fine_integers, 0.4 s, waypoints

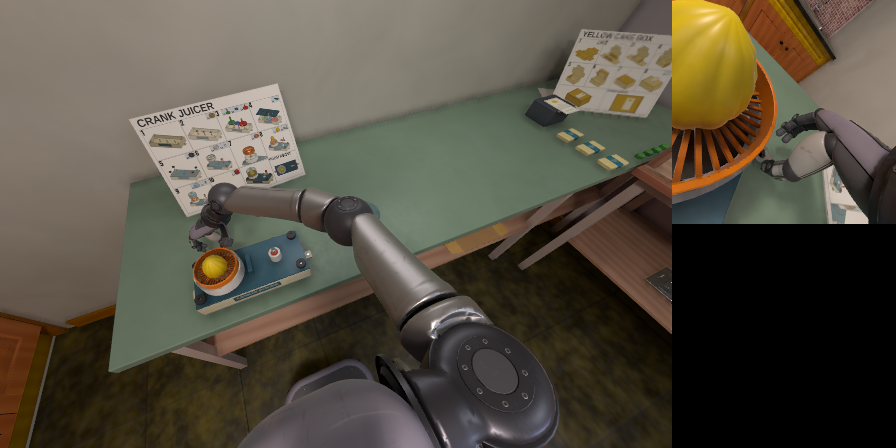R 554 165 49, 0 0 -100, 28 96 0, 37, tips 13 15 105, 20 64 105, 5 64 105, -8 34 56. Base. Head -22 55. Camera 119 -28 631, 53 -21 -82, -37 -93 0
55392,16511,4895,-4450,-31070,15,3674,1268,1468,10468,1981,6402,10545,538,6403,10534,-822,3397,5558,0,0,0,-3829,9585

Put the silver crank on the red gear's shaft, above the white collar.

55385,16526,1358,-4454,-31089,32,3681,1261,1375,10444,2000,6378,10563,534,6359,10525,-821,3394,5616,-4,-2,0,-3812,9570
